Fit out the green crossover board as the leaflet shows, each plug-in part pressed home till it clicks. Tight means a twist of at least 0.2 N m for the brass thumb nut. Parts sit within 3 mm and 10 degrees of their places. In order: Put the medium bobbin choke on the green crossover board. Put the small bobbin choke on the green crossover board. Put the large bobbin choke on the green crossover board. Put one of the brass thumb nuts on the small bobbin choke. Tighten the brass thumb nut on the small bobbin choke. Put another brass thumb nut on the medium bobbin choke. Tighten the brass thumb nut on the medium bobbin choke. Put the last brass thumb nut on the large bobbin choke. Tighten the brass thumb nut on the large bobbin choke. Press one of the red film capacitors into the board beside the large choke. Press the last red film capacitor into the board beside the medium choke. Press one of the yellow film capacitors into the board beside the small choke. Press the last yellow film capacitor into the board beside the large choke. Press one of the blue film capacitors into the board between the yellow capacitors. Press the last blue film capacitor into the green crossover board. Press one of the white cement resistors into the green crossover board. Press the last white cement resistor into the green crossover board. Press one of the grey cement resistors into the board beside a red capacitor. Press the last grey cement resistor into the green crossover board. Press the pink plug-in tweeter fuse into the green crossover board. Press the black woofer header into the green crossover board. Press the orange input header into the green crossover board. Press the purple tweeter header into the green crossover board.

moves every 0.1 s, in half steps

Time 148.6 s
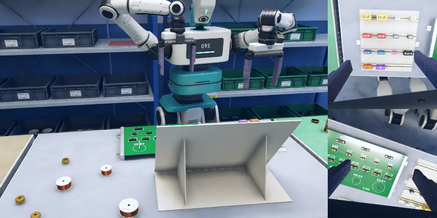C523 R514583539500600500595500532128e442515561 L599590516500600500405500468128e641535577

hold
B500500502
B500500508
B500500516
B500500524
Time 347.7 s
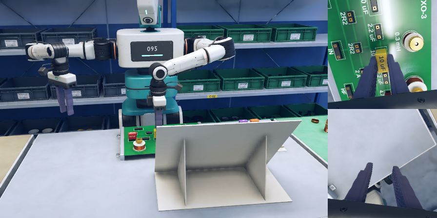C523 R395621515500600500418500558040e347566570 L494639505500600500515500401021e562555532

L500500500
hold
hold
hold
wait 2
L502480501500500500503
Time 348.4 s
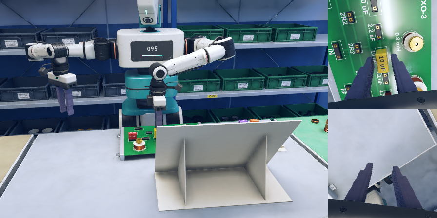C523 R395621515500600500418500558040e347566570 L494639505500600500515500401036e562555532

L511462500
L536466497
L562480495
L584490495
L597496493
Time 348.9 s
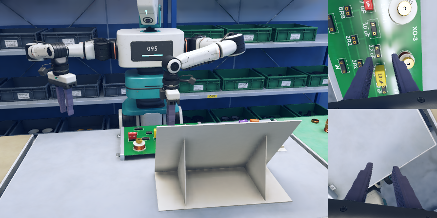C523 R395621515500600500418500558040e347566570 L509632503500600500515500401039e573552537

L604500494e573498540
L604502494e565498541
L602500493e562502544
L602500493e559504547
L604500494
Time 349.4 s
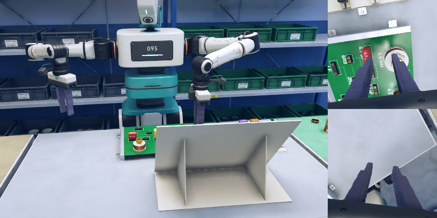C523 R395621515500600500418500558040e346566571 L538632501499600500515500401039e592552549

L602500491
L602500491
L602500493
L602500493
L602500491
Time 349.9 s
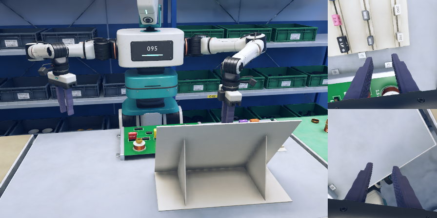C523 R395621515500600500418500558040e346566571 L567632499499600500515500401039e604555562

L602500491e522504532
L602500493e517500528
L604500494
L602500493
L602502493
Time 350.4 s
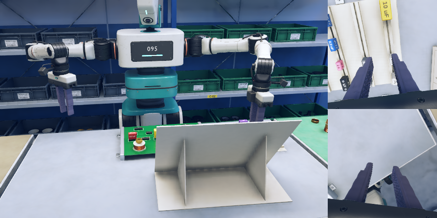C523 R395621515500600500418500558040e347566570 L596632497499600500515500401039e609557570

L602500491
L595502493
L582506494
L555518496
L527526498
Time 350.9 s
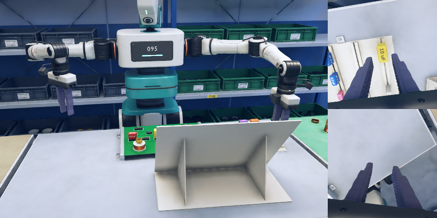C523 R395621515500600500418500558040e347566570 L617635496499600500515500401039e610560570

L510520497
hold
hold
hold
L499514502
